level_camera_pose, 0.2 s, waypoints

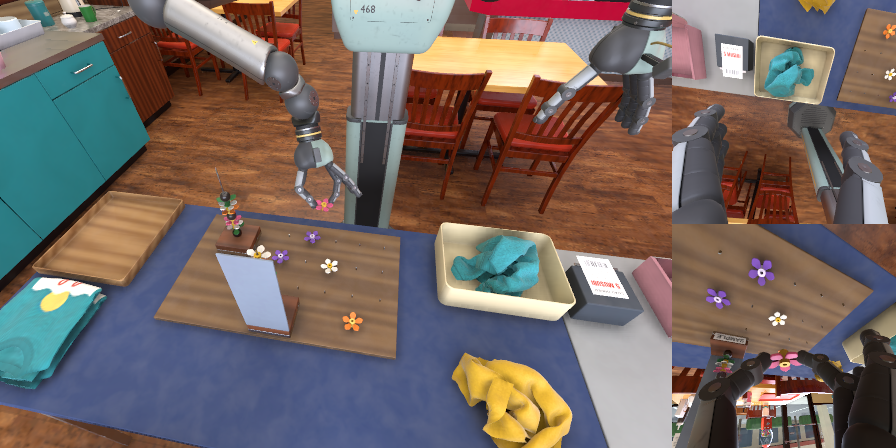R -34 528 587, 18 88 -44, 95 -4 31, 27, tips 0 -23 145, 23 88 140, 0 22 147, -23 88 140. L 451 279 532, 0 100 0, -99 0 10, 126, tips 0 76 145, 23 -74 147, 0 -74 147, -23 -74 147. Base. Camera 718, 0 72 69, 100 0 0
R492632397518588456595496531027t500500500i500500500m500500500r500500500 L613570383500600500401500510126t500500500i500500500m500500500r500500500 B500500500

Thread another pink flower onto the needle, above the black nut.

R482624400518588456595497532012t500505499i500499501m500495499r500499500
